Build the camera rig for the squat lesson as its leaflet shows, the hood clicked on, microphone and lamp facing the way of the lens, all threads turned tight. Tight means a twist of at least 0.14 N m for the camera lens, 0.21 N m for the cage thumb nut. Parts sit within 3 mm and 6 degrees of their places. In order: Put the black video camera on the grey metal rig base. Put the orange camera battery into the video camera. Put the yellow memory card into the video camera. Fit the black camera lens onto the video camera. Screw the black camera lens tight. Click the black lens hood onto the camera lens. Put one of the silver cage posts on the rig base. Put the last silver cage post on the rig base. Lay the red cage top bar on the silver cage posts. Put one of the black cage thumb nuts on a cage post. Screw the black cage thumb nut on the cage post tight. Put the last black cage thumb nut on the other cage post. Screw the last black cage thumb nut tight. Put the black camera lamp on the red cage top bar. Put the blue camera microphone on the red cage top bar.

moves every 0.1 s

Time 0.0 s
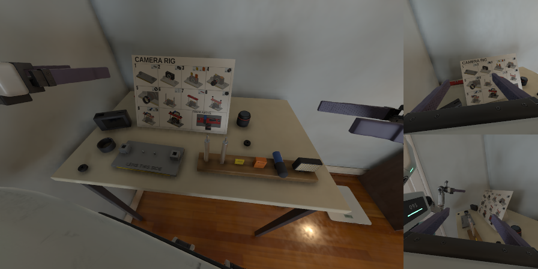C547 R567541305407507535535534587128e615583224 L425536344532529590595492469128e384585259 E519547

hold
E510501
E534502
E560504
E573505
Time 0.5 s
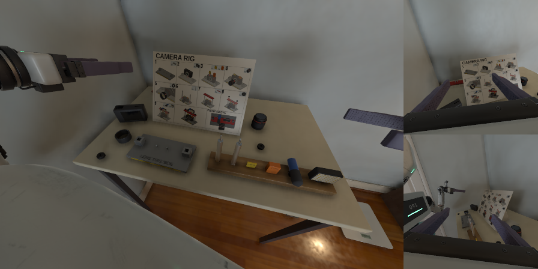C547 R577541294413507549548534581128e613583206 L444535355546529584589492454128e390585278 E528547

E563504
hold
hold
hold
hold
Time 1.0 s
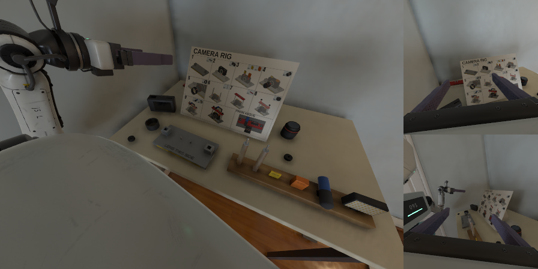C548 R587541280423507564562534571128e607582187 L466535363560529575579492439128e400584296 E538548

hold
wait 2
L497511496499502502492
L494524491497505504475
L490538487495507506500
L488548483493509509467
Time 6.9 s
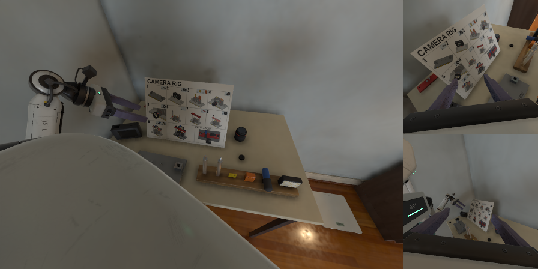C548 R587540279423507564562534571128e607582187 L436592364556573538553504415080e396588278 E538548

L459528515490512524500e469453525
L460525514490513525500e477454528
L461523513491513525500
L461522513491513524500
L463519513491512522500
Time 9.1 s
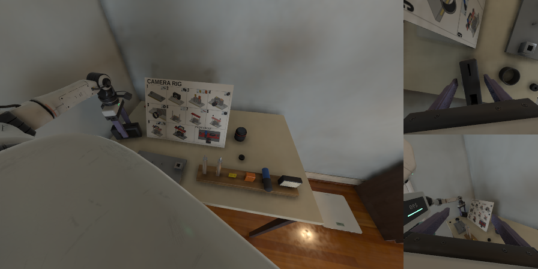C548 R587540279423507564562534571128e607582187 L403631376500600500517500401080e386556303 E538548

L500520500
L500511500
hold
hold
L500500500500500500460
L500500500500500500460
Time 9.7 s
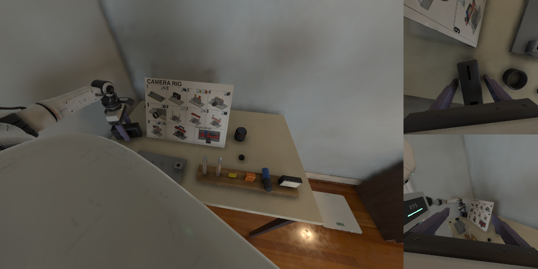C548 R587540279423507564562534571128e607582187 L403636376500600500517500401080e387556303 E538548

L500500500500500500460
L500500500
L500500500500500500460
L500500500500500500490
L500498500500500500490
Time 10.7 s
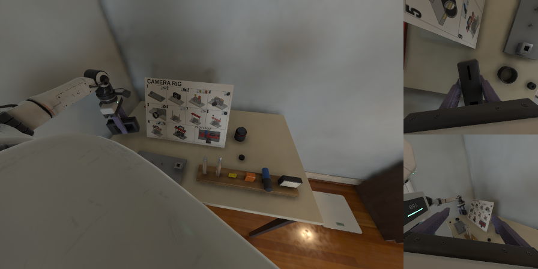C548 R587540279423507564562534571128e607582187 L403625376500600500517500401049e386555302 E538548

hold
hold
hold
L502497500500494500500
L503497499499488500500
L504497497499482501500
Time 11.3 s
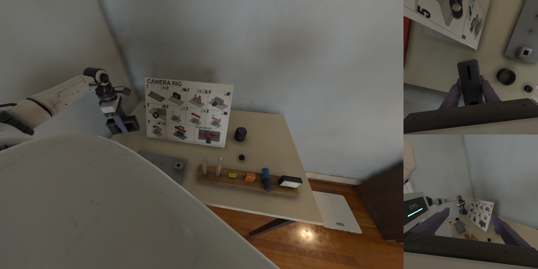C548 R587540279423507564562534571128e607582187 L403624375500600499526499403049e386555303 E538548

L505497495499477501500
L506496495499474501500
L506496495498473501500
L507496495498472501500
L507496495498471501500
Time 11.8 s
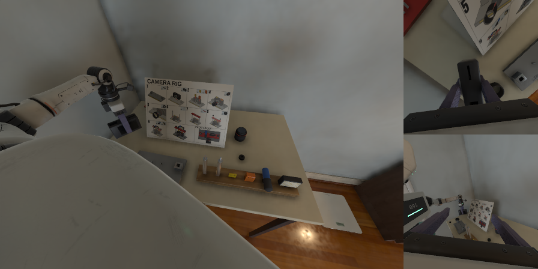C548 R587540279423507564562534571128e607582187 L406623373499600496568498427049e387555303 E538548

L507496494498471502500
L507495495498471502500
L508495495499472501500
L509496493499472501500
L511497492499471501500
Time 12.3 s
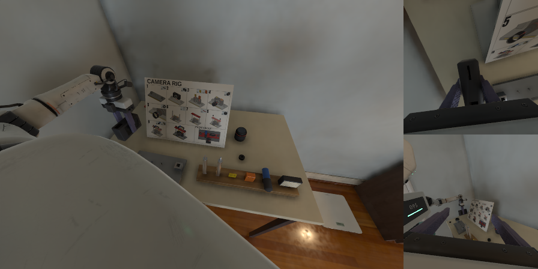C548 R587540279423507564562534571128e607582187 L410622370499600492597499474049e387557304 E538548

L513497491499471501500
L516497489499471501500
L519497488500471501500
L523497486500471501500
L526497484500471501500
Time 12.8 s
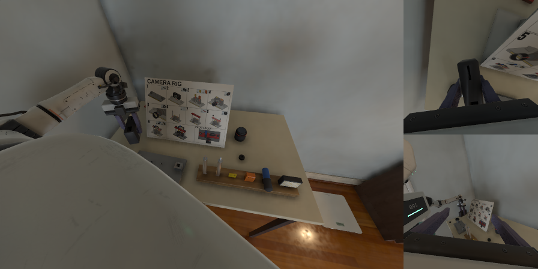C548 R587540279423507564562534571128e607582187 L420622364502600492596501529049e387561301 E538548

L529497482501471501500
L532498480501471502500e498501496
L534499479501471501500e497494499
L535499479502471501500e500498501
L535498479502471501500
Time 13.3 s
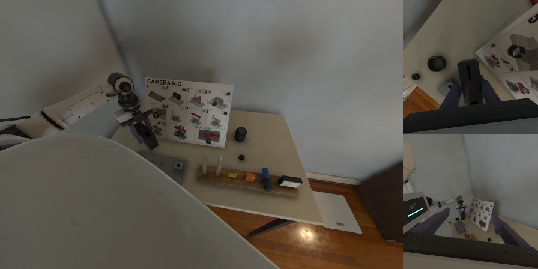C548 R587540279423507564562534571128e607582187 L437622353502600496566502575049e387563299 E538548

L535498478501472501500
L532498480501474501500
L528498483502476501500
L520500488501482501500
L512501492501489502500
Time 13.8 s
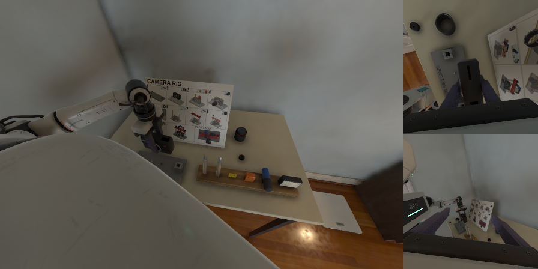C548 R587540279423507564562534571128e607582187 L453622343499600500526500596049e390563304 E538548

L506500496
L502499499500499500500
hold
L500498500500499500500
L500498500
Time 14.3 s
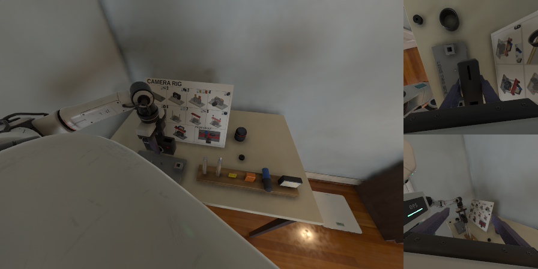C548 R587540279423507564562534571128e607582187 L455622342498600500522500598049e391562305 E538548

hold
hold
L497500489
L494501478
L492502471
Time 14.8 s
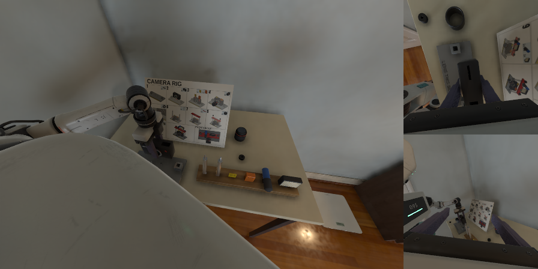C548 R587540279423507564562534571128e607582187 L453623336498600501521499598049e389565301 E538548

L492504471500499501500
L495509480
L498512491
L499508497
hold
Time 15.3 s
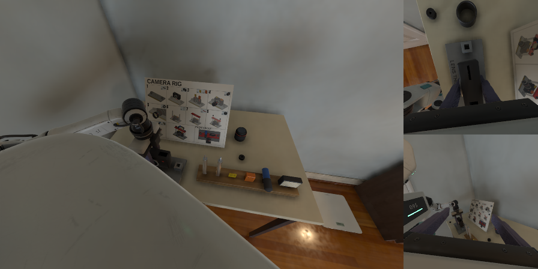C548 R587540279423507564562534571128e607582187 L451628329497600501521500598049e387569293 E538548

hold
hold
L501499500
L501501500
L500503500
L500503500
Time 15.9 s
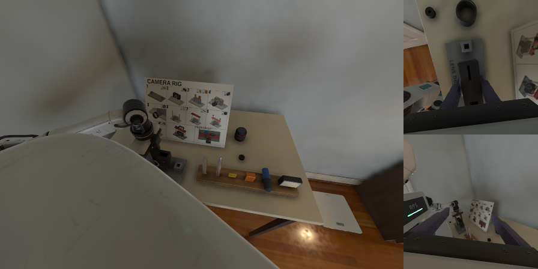C548 R587540279423507564562534571128e607582187 L451629329497600501521500598049e387569293 E538548

L500504500
L501504500
L501504500
L501504500
L501502500
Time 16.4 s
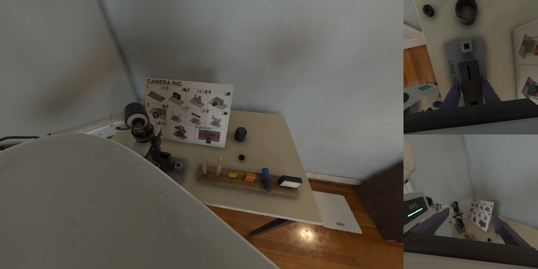C548 R587540279423507564562534571128e607582187 L451632329498600501521500598049e387570292 E538548

L501502500
hold
L501498500
hold
hold
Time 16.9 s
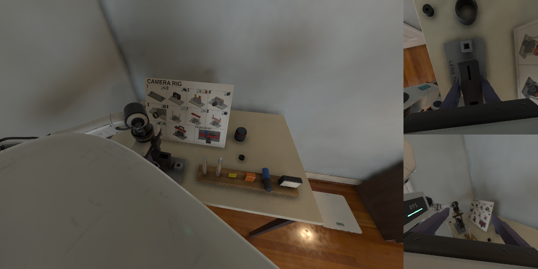C548 R587540279423507564562534571128e607582187 L451632329498600501521500598049e387570292 E538548

hold
hold
hold
L500498500
hold
hold
hold
L500500500500500500519
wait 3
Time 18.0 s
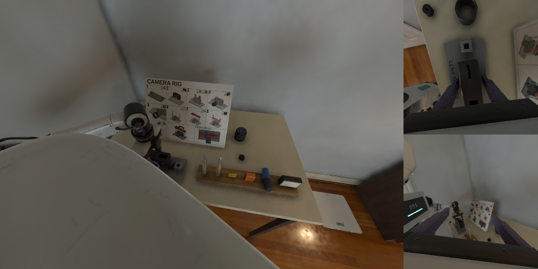C548 R587540279423507564562534571128e607582187 L451632329498600501521500598068e387570292 E538548

L500498499
L501488499
L501477500
L500468501e499489510
L500464501e496478515
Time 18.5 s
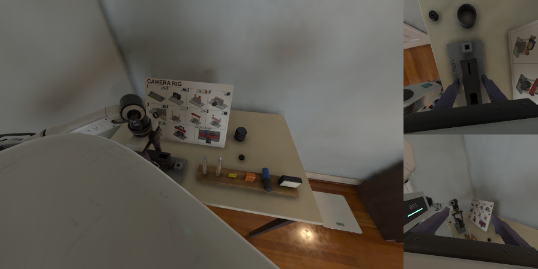C548 R587540279423507564562534571128e607582187 L451622329498600501521500598068e387568295 E538548

L501463503501502501500e496468520
L503464509501506503494e500465526
L506466522502513507500e509453539
L509469534504519510488
L510471539505522511500
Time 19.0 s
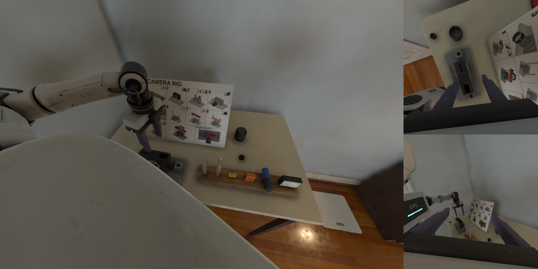C548 R587540279423507564562534571128e607582187 L454603338489599506538498592068e390543312 E538548

L509474537505521510486
L507480528504516507500
L505487518502510504500
L502494510501505502500
hold
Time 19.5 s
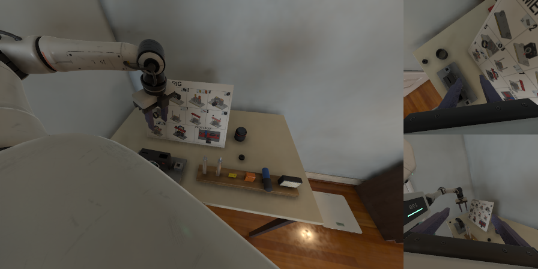C548 R587540279423507564562534571128e607582187 L457594351479597516561500579054e399522321 E538548

hold
hold
B499500497
B498500490
B496500480
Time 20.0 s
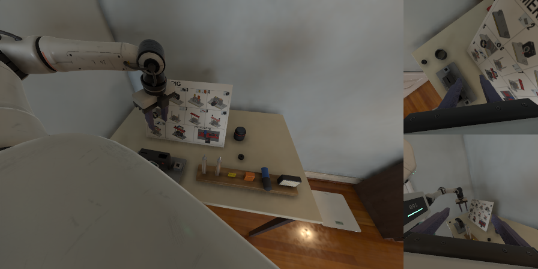C548 R587540279423507564562534571128e607582187 L457594351480597516561500579054e399522321 E538548

L501500500 B494500470
R501500499 B492500460
B490501451
L501499500 B488501443
B487501437
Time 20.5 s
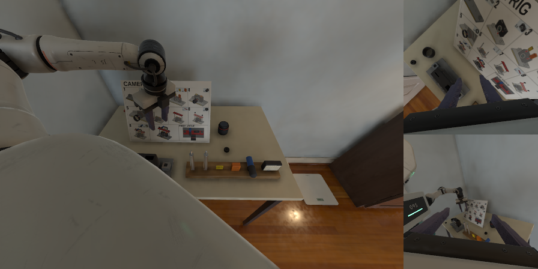C548 R588540279423507564562534571128e607582187 L457594351479597516561500579054e399522321 E538548

R500500499 B486501432
B485501427
B484501423
B484501421
B484501421
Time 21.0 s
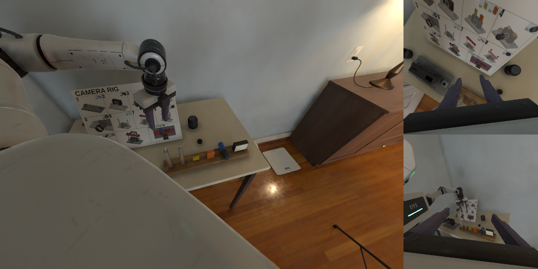C548 R588540279423507564562534571128e607582187 L457594352479597516561500579054e399521321 E538548

R500500500 B484501422
B484501424
B485501427
B486501431
B487501437
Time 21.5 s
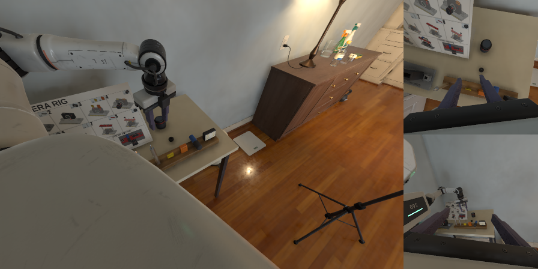C548 R588540279423507564562534571128e607582187 L457594352479597516561500580054e399521321 E538548

B488501444
B490500452
R499500501 B492500461
L500501500 B494500470
B496500479
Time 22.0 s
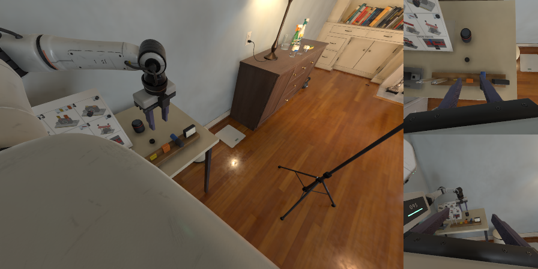C548 R588540279423507564562534571128e607582187 L457594351479597516561500579054e399522321 E538548

L499500500 B498500490
R499500501 L499500500
hold
hold
hold
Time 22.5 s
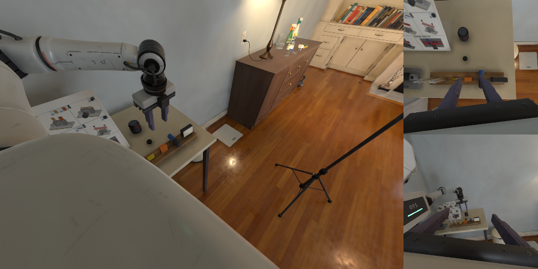C548 R587540279423507564562534571128e607582187 L457594351479597516561500579054e399522321 E538548

L500501500
L497508500500502500500
L493516499500503500500
L488524499500505500500
L487531498500507500500
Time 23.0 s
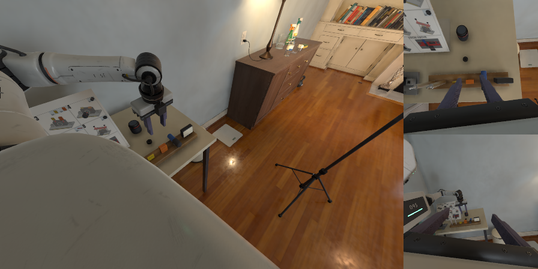C548 R587540279423507564562534571128e607582187 L453602351481597517565500576054e395529319 E538548

L493532495500507501500
L502528492501506501500
L508518491501505501500
L510509492
L507503495500501500500
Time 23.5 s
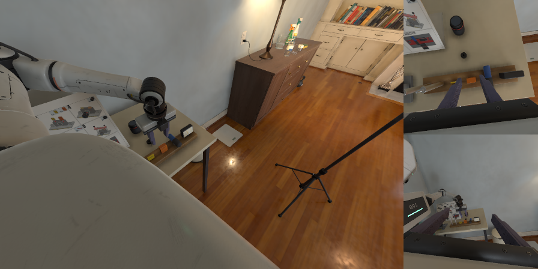C548 R587540279423507564562534571128e607582187 L455613347480596520572500570054e397528320 E538548

L503501498
hold
hold
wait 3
L499508501
L497516502501500500500
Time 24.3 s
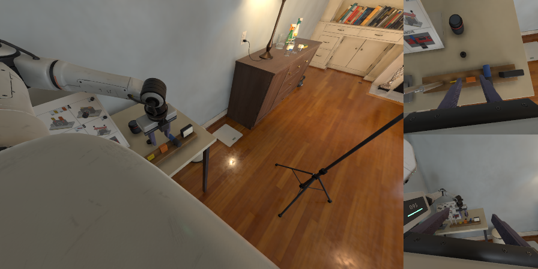C548 R587540279423507564562534571128e607582187 L456615347481596520572500570054e398527321 E538548

L496521503
L497522503
L498520502
L499516502
L499508501
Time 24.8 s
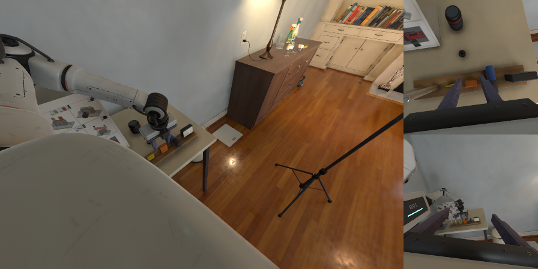C548 R587540279423507564562534571128e607582187 L454625348480596520572500570054e402525324 E538548

hold
L500500500
L500500500500499499460
L500500500500499500460
L500500500500500500460
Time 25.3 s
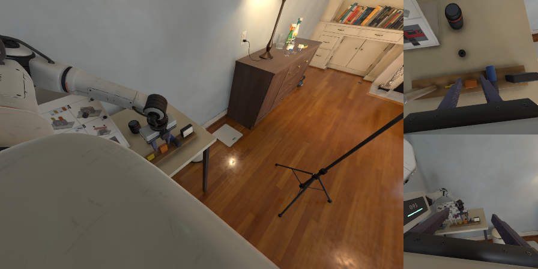C548 R587540279423507564562534571128e607582187 L454626348481596520571500570054e401526324 E538548

hold
L500500500500500500460
L500500500500500500490
L500498500500500500490
L500488500500500500490
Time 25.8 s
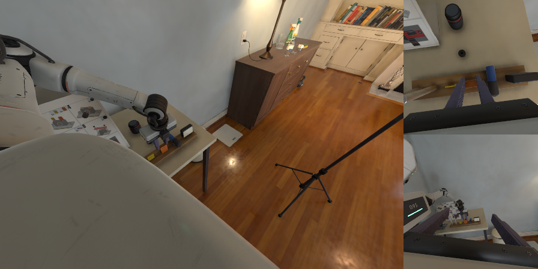C548 R587540279423507564562534571128e607582187 L454626348481596520571500570033e401526324 E538548

L500477500
L501473500
L500475500
L499485500
hold
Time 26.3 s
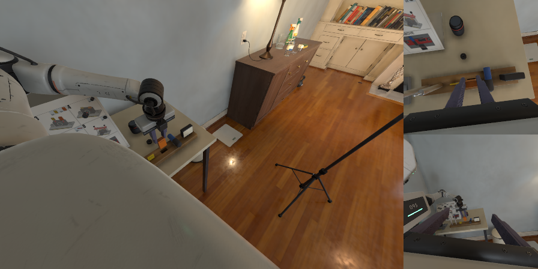C548 R587540279423507564562534571128e607582187 L454614348481596520571499570033e396530319 E538548

L500500500
hold
hold
hold
L501495504500505500500
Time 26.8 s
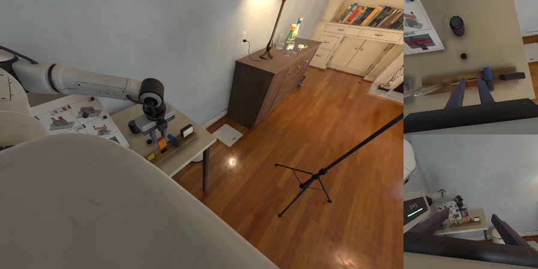C548 R587540279423507564562534571128e607582187 L454614348481596520571500570033e396529320 E538548

L503489509500511500500
L505483513500518500500
L507479516500523500500
L508476519500526500500
L508474521501527500500
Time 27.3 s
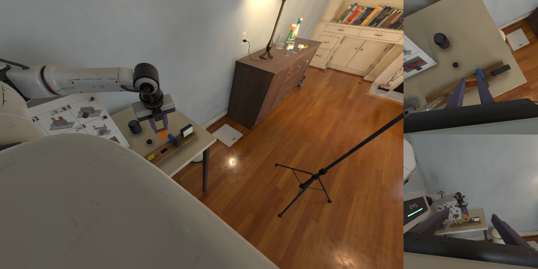C548 R587540279423507564562534571128e607582187 L457604356489596525591500541033e393535316 E538548

L508474520501528500500
L508475519500528500500
L508476518500527500500
L507478517501524500500
L505484512501518500500
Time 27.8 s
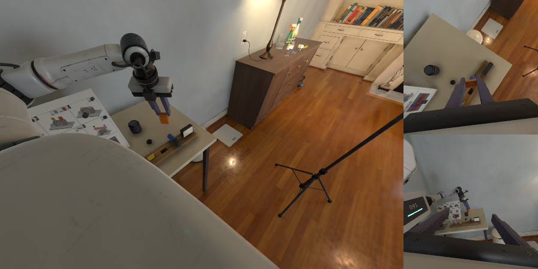C548 R587540279423507564562534571128e607582187 L461591366503596528600499491033e392537315 E538548

L503489508500512500500
L502494504
hold
hold
hold
hold
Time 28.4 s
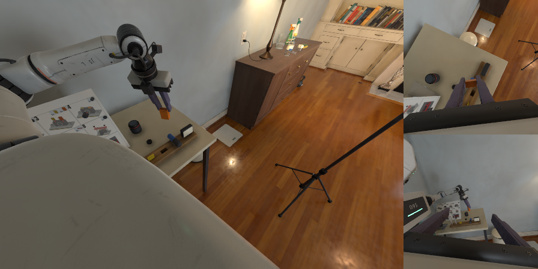C548 R587540279423507564562534571128e607582187 L462588368506596527598499481033e392536316 E538548

B501500500
B506500499
B516500496
B529500492
B540500489
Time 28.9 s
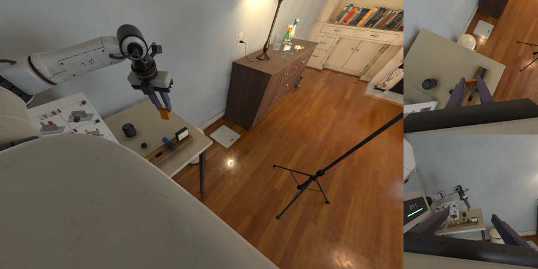C548 R587540279423507564562534571128e606582186 L462588368506596527598499481033e391536314 E538548

B549499487
B556499486
B561499484
B564499483
B564499483
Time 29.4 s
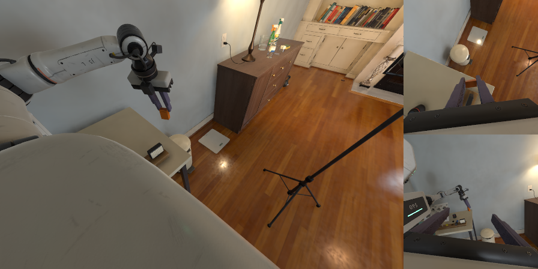C548 R587540279423507564562534571128e605582185 L462588368506596527598499481033e389536312 E538548

B562499484
B558499484
B552499486
B544500488
B535500491
